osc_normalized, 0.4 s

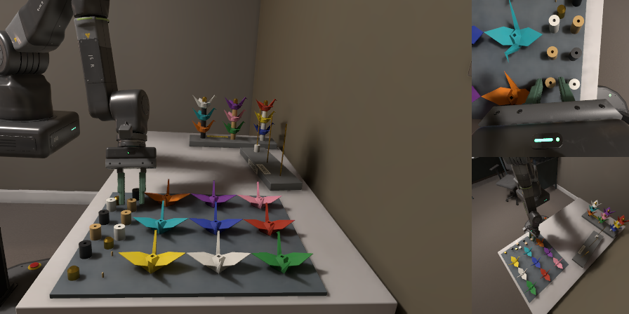R 433 -305 34, 7 -41 -91, -99 -16 0, 33. Base. Camera 598 -1026 381, 9 95 -31, 99 -7 7

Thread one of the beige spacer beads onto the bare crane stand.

[-0.001, -0.002, -0.008, 0.000, 0.000, 0.000, 1.00, 0.000, 0.000, 0.000]
